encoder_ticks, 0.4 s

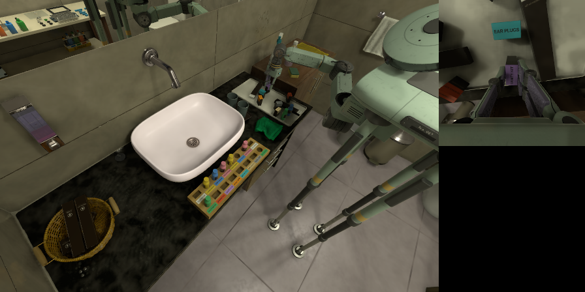R joints 61 98 -86 96 -82 93 -58, 743 -117 63, 0 0 -100, 100 6 0, 20. Torso joints 617. Base. Camera 38 905 864, 46 -42 -78, -60 -80 7
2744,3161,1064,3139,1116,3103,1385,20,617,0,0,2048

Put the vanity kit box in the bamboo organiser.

2735,3230,1137,3147,1194,3164,1422,17,617,0,0,2048
